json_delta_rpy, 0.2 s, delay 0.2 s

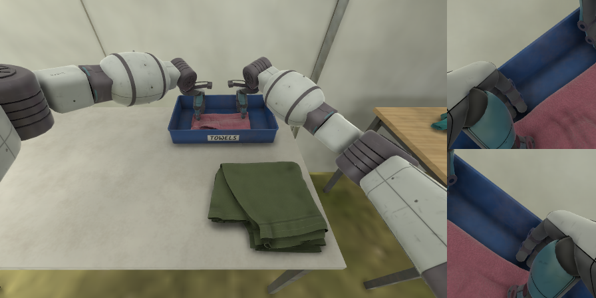R 977 -90 38, -8 0 -100, 99 11 -8, 43, tips 21 26 153, 30 89 155, 6 90 155. L 965 116 36, -9 -1 -100, -99 9 9, 42, tips 21 -27 153, 30 -89 155, 6 -89 155. Base. Head 0 46. Camera 231 0 544, 70 0 -72, 0 -100 0

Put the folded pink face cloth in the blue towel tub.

{}
